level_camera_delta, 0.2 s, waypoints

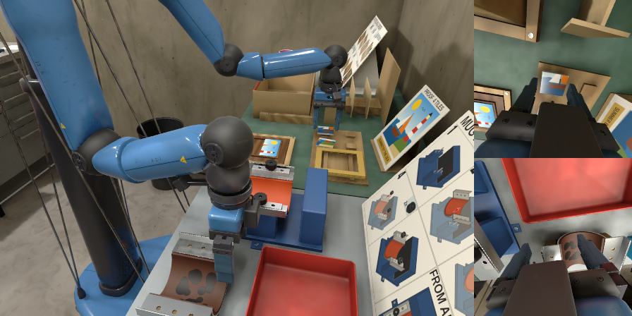R -19 445 403, 0 100 0, -22 0 -98, 94. L 286 481 980, 0 100 0, 97 0 -23, 60. Base. Camera 521, -1 52 85, 100 3 0

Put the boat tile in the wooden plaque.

R500500500 L500507500500500500500
